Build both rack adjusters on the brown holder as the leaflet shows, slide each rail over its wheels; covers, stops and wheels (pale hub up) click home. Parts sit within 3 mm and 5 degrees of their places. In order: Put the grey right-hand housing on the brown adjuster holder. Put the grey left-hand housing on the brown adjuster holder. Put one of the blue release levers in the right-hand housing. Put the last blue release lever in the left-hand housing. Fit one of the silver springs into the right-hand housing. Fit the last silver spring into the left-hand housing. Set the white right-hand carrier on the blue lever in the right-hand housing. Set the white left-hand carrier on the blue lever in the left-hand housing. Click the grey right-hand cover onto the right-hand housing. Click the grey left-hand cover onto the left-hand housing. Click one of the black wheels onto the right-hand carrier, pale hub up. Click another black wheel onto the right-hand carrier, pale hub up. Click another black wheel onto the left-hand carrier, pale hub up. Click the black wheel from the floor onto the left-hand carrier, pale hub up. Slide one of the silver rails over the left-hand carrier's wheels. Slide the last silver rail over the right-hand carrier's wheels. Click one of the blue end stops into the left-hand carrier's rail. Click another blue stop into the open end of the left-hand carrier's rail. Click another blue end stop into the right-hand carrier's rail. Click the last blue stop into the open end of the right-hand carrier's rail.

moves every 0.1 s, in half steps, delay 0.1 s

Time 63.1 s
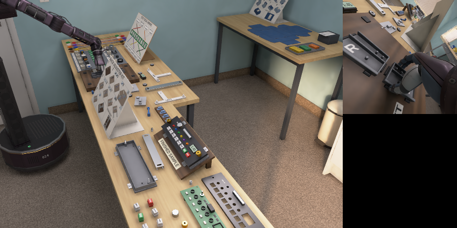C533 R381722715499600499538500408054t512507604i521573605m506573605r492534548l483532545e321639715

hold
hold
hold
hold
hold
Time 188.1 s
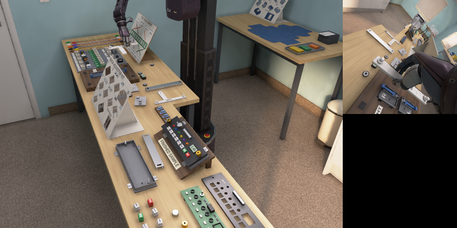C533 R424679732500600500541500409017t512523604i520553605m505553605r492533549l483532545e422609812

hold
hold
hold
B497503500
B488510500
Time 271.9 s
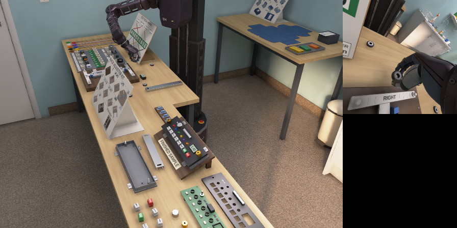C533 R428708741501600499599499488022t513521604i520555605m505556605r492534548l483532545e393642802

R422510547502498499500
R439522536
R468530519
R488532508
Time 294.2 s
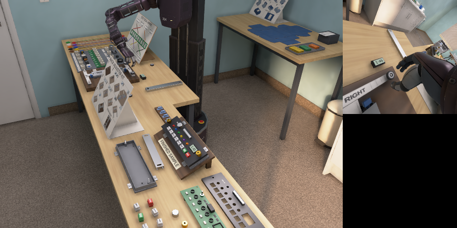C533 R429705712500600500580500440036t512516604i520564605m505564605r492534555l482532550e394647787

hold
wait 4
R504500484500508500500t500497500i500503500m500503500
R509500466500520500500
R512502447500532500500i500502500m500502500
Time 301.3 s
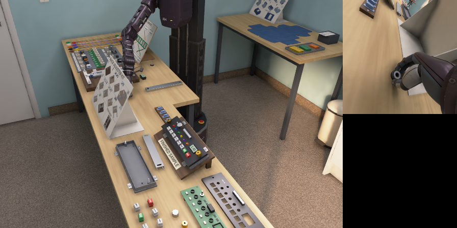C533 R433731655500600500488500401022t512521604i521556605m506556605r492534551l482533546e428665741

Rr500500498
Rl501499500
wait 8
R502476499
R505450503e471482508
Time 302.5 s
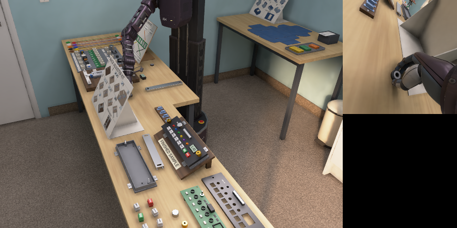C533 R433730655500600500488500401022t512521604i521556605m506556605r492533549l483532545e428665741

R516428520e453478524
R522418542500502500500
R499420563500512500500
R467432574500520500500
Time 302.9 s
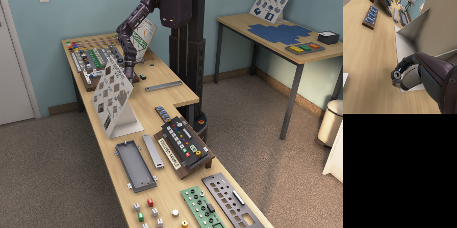C533 R436715660500600499487499401022t512521604i521556605m506556605r492533549l483532545e419662746

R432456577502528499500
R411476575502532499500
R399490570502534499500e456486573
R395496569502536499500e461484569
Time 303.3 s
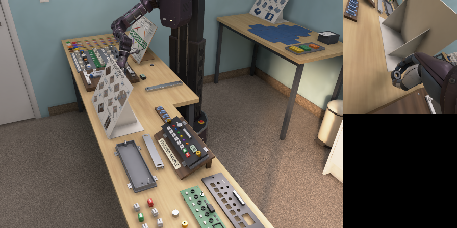C533 R418707678500600500464499407015t512526603i521554605m506552603r492533549l483532545e405659764

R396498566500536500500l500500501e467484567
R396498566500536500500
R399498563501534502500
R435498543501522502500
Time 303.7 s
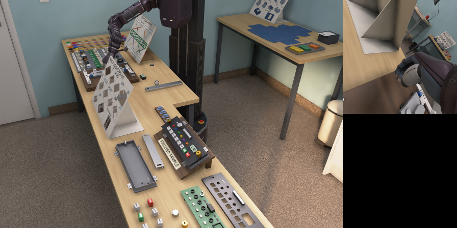C533 R398707690500600499443499418000t514540598i519547603m505547601r492533549l482532546e400656775

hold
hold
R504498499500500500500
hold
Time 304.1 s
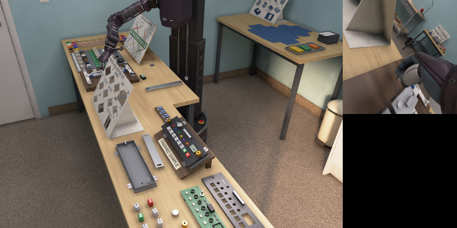C533 R393707694499600499438499421000t514541598i519547603m505547601r492534549l482532546e399656780

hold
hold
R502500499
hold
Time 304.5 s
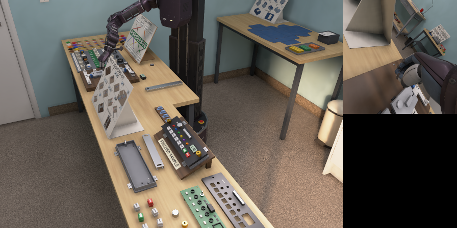C533 R392707694500600499438499421000t514541598i519547603m505547601r492534549l482532546e399655780

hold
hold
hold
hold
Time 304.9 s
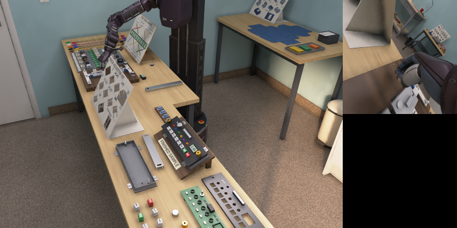C533 R392707694500600499438499421000t514541598i519547603m505547601r492534549l482532546e399656780

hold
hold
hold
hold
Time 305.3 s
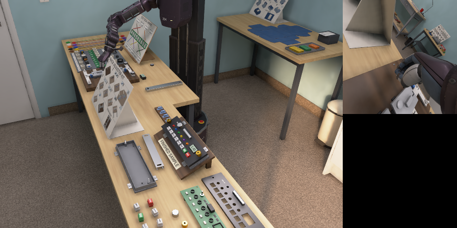C533 R392707694500600499438499421000t514541598i519547603m505547601r492534549l482532546e399656780

hold
hold
hold
Rt501502499
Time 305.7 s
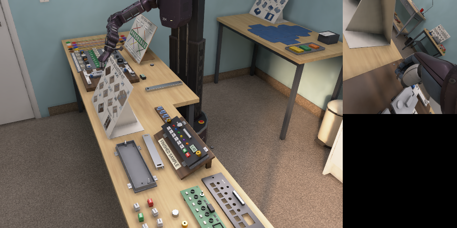C533 R392707694500600499438499421000t514541598i519547603m505547601r492534549l482532546e399656780

Rt500495502i500502501m500503502r500500502l500500501
Rt500491504i501507502m500506503r500501504
Rt499478506i501517502m500517503l500501503
Rt499467504i500525502m500528502r500500503
Rt499461501i500532500m500534501l500500502
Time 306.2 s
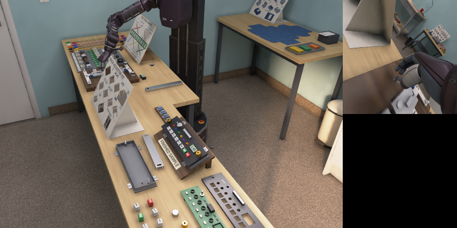C533 R392707694500600499438499421021t513525604i520559605m505559605r492534553l482532548e399656780

Rt500471499m500523500r500500502
Ri500512499m500513500l500500501
Rt500494499m500505500
Ri500502500
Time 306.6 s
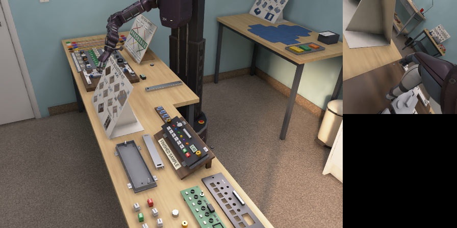C533 R392707694500600499438499421081t513490603i520587605m505589606r492534555l482533550e399656780

Ri500502500
R507498504500494500500t500511501i500487500m500488499
R514498513500486500500i500487501m500488500
R525498524500476500500t500514501i500488500m500489500
R534498534500464500500t500511500i500489500m500488500
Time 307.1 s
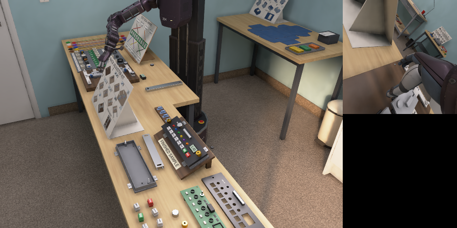C533 R394707695500600499442499419068t513498605i520577606m505580605r492534555l482533550e399655781

R542498540500454500500i500499500m500492500
R548498545500450500500t500506500i500497500m500497500
R548500547500448500500i500497500m500496500
R549500549500446500500t500504500
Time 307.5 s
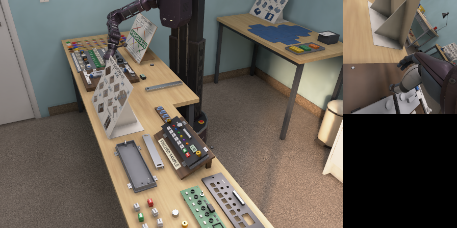C533 R402706703500600499469499405049t513509605i520571606m505570605r492534555l482533550e397652791

R551500548502446499500t500506499m500496499
R550498546502446499500t501516497i499493499m500492498r500500498l501501498
R550498546501446498500t500499500i500499500m500499500r500500501l501500500
R548500547499446498500t500495501m500502501l500500501
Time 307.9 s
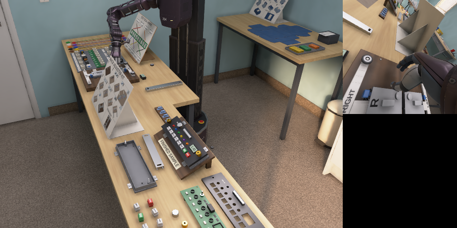C533 R413706714499600500512500401030t513520603i520563605m505563604r492534554l482533549e395646801

R550500546500446500500r500500501
R550500546502446499500
R550498546502446499500
R548498545502446499500e496484509
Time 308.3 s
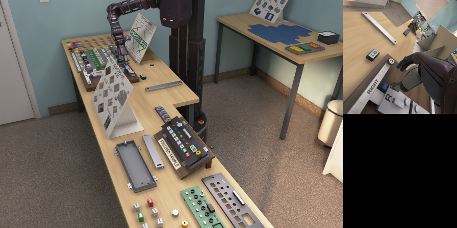C533 R423706724500600500549500413041t513513605i520566606m505566605r492534555l482533550e394643805

R550500546502446499500e497488505
R550500546499446498500
R550500546499446498500
R550500546502446499500
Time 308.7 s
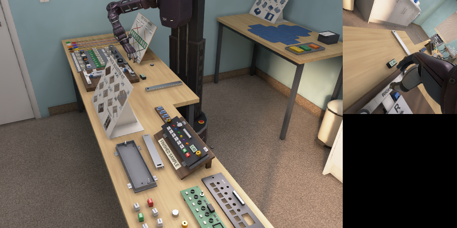C533 R432706732500600499575500434041t513513605i520566606m505566605r492534555l482533550e394641805

R550500546502446499500
R550500546502446499500
R548500547502446499500
R550500546500446500500
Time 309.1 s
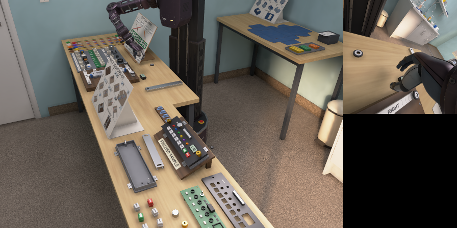C533 R443706743500600500596500473041t513513605i520566606m505566605r492534555l482533550e394643804

R550500544500448500500
R548500545502448501500
R548500545502448501500e498510469
R547500543500450500500
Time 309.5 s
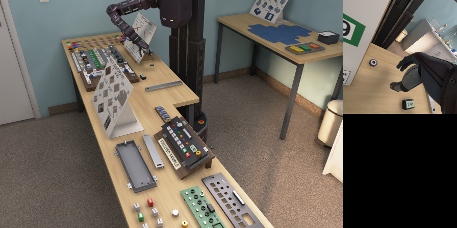C533 R452707752500600500600500506041t513513605i520566606m505566605r492534555l482533550e394645801

R539510537500458500500
R530526527500468500500
R519538515502482499500
R508540506502492499500
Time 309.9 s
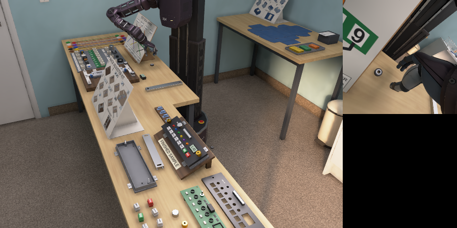C533 R460710760500600500593500538041t513513605i520566606m505566605r492534555l482533550e396650794

R502530501
hold
hold
hold
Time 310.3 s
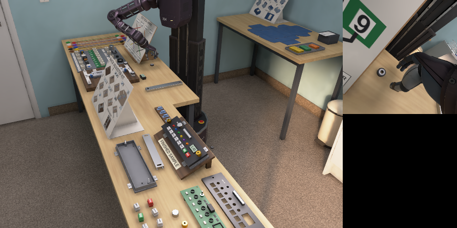C533 R461715761500600500592500540041t513513605i520566606m505566605r492534555l482533550e397652793

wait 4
R503506510
R502516522
R503528532
R501538535
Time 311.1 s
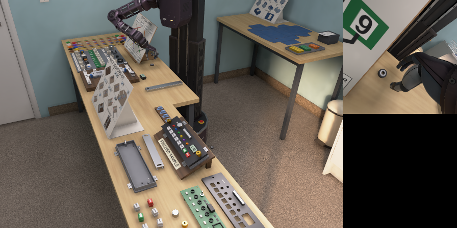C533 R461717764500600500592500540041t513513605i520566606m505566605r492534555l482533550e397653797

R502544529
R502546516
R501542504
R502532499
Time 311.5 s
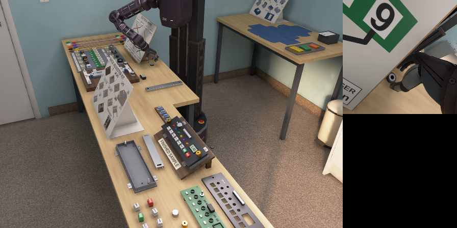C533 R461725769500600500592500539041t513513605i520566606m505566605r492534555l482533550e398655799

R501520498
R502512499
R500506500
hold
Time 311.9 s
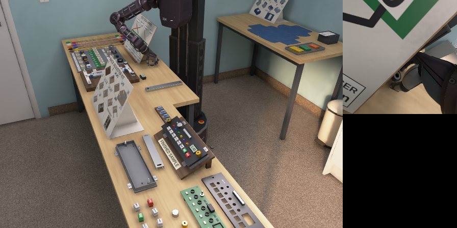C533 R461731769500600500592500539041t513513605i520566606m505566605r492534555l482533550e400657798

hold
Rt500507500i500494500m500495500
hold
Ri500494500m500495500
Rt500506500i500494500m500495500
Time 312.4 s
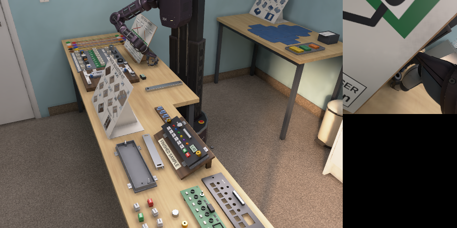C533 R461731769500600500592500539032t513517605i520561606m505562605r492534555l482533550e400657799

Rt500506500i500494500m500495500
Rt500506500i500494500m500495500
Rt500501500i500499500m500495500
Rt500507498i499496499m500498499
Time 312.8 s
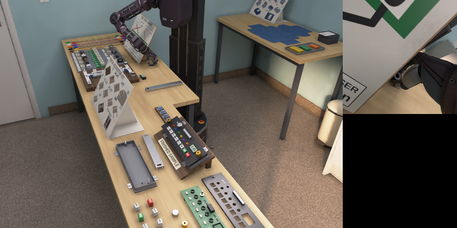C533 R461730769500600500592500540025t513519605i520556606m505557606r492534555l482533550e400657798

Rt501516495i498492497m500495497r500500498l500500498
Rt502525492i498488496m499491496l501500498
Rt503526491i498486496m499489496r500500497
Rl501500498
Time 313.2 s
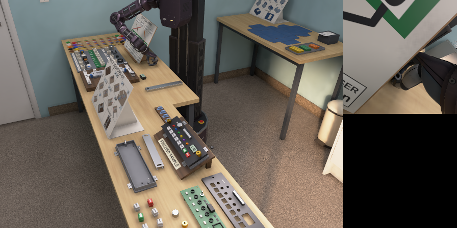C533 R461731769500600500592500539022t512521604i520556606m505556605r492534554l482533548e400657798

Rr500500498
Ri498486495r500500498l500500498
hold
Rr500500498l500500498
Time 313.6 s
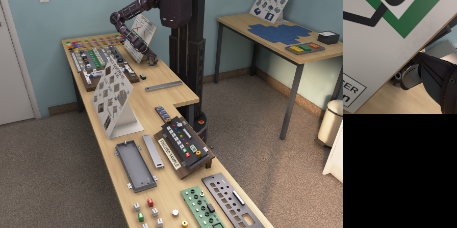C533 R461731769500600500592500539022t512521604i520555606m504556605r492534551l482533546e400657798

hold
Rr500500498l500501498
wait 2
R501502498r499501499l500501499
hold
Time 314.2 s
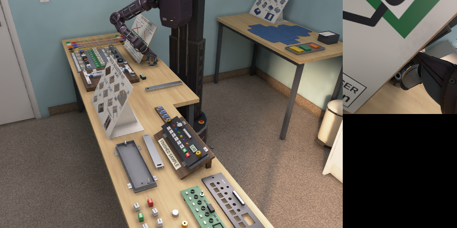C533 R461731769500600500592500539022t512521604i520555606m504556605r492534549l482534544e400657798

hold
Rt502525492i498490497l501498502
hold
Ri498489497
Rl501499501
hold
Ri499491498
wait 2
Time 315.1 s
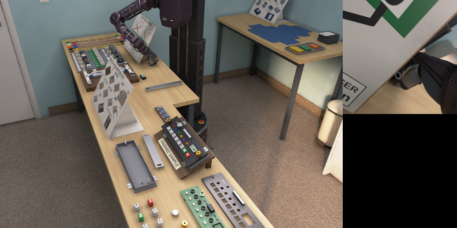C533 R461731768500600500592500539022t513522605i521556606m504556605r491535548l483532545e400657798

hold
R502478499
R500452500498502501500
R492424492498508501500l500500501
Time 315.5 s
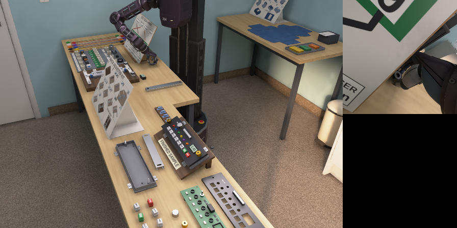C533 R461726768500600500592500539022t513523605i521557606m504557605r491535548l483532545e399655799

R482408480500516500500
R462414461502532499500
R443434443502546499500
R434460435500554500500
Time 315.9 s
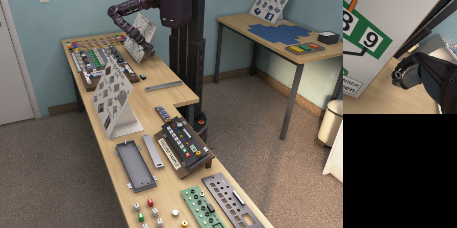C533 R453709761500600500598500519022t513523605i521557606m504557605r491535548l482532546e395645805

R431480432500556500500i498491498
R429492431500558500500e496476507
R429498431500558500500
R432500434500556500500
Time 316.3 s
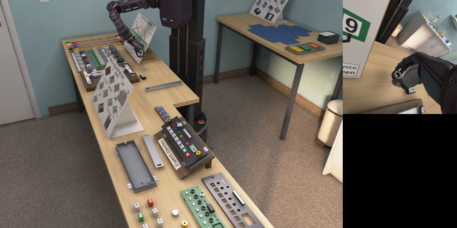C533 R440706749500600500599500483022t513523605i521557606m504557606r491535548l482532546e394640807

R432500436500556500500
R432500434501556502500
R432500434499556502500
R431500432498556501500
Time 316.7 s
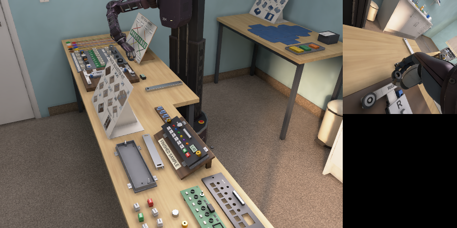C533 R423706734500600501581500441022t513523605i521557606m504557606r491535548l482532546e394640806

R431500432498556501500
R432500434499556502500
R432500434499558502500e496500470
R432500434501558502500e496500464
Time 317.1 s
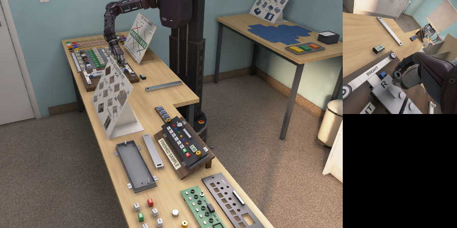C533 R410707722501600500555500416022t513523605i521557606m504557606r491535548l482532546e393640803

R434500433500556500500e497504461
R434500433499556502500e498506457
R432500434499556502500
R432500434499556502500
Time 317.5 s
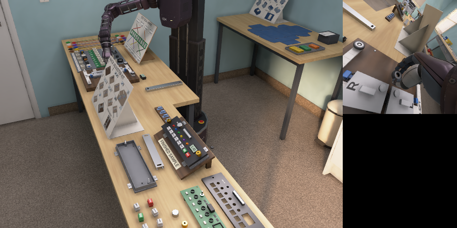C533 R393707706501600500512500401022t513523605i521557606m504557606r491535548l482532546e393641792

R434500433499556502500
R433498431499558502500
R434500433501556502500
R437500437501554502500
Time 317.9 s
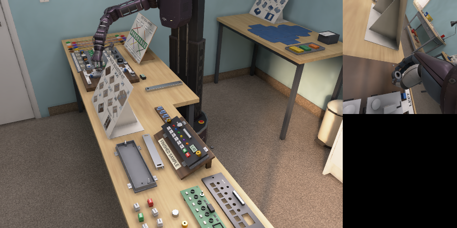C533 R381707694501600499476500403022t513523605i521557606m504557606r491535548l482532546e394644782

R440502440501552502500
R448510448499544502500
R459520457499536504500
R477528475501522504500
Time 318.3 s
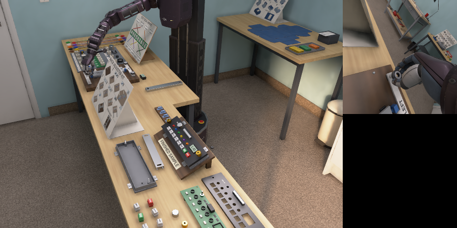C533 R368708683501600499445500416022t513523605i521557606m504557606r491535548l482532546e398646767

R493532490
R501522498
hold
hold
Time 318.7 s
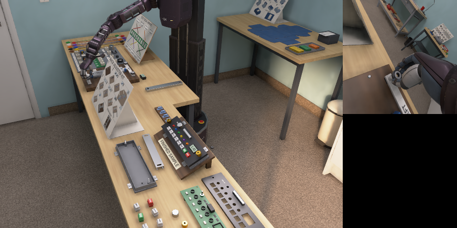C533 R366713680500600500440500420022t513523605i521557606m504557606r491535548l482532546e403649759

hold
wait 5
R502496501
hold
hold
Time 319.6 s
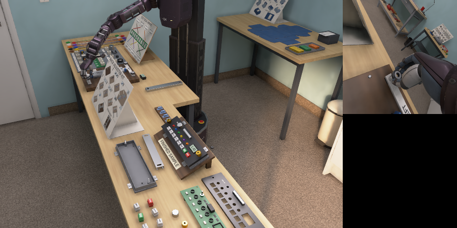C533 R366713680500600500440500420022t513523605i521557606m504557606r491535548l482532546e402649759

R504498501
hold
R502500501
R502504501498500501500
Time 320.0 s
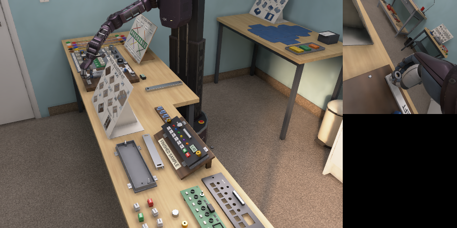C533 R366713680500600500440500420022t513523605i521557606m504557606r491535548l482532546e402649760

R505508503496500499500
R505508503496500499500
R503508503496500501500
R502510501
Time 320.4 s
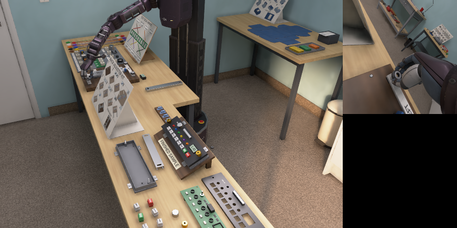C533 R366715681500600497440498420022t513523605i521557606m504557606r491535548l482532546e402651761

R504512501
R504512501
R502510499
R502508499
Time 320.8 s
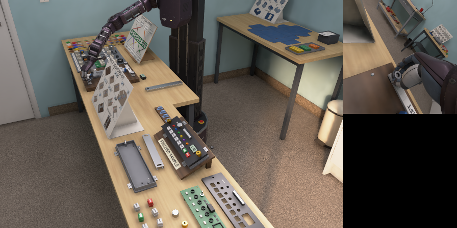C533 R366718681500600497440497420022t513523605i521557606m504557606r491535548l482532546e403652760

R502508499
R502508501
R502500499
hold
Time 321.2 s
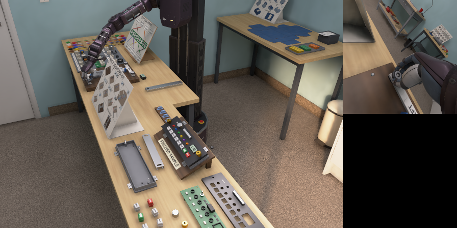C533 R366718681500600496440497420022t513523604i521557606m504557606r491535548l482532546e404652760

R502500499500500500500
R502500501
hold
hold
Rt502521493i499491498m500489496
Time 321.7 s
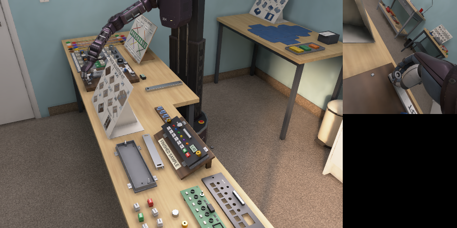C533 R366718680500600496440497420023t513523604i521558607m504558606r491535548l482532546e404652760

Rt501510497i499496499m500495498
Rt500499500i500501500m500501500
Rt500497500i500503500m500502500
Rt500496500i500504500m500504500
R504500501t500494500i499507499m500506500r500500501l500500501
Rt500496500i499503499m501504500r500498503
Rm501500500r500499505l500500501
